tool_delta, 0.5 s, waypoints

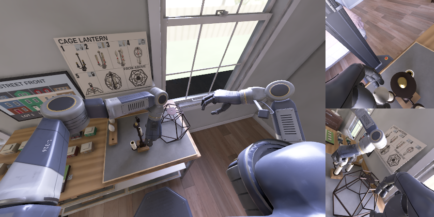R 221 389 348, -32 94 14, -86 -35 37, 36, tips 15 21 124, 23 72 125, 6 72 125, -10 40 66, -21 39 59. L -79 525 283, -22 95 22, -2 -23 97, 41, tips 15 -19 125, 24 -74 126, 6 -75 126, -10 -40 65, -21 -40 59. Base. Camera 702, 0 74 68, 100 0 0

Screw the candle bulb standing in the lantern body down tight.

R500500500500500500499t500500500i500500500m500500500r500500500l500500499 L499501500518529380499t500500500m500500500r500500500l500501500 B500500500
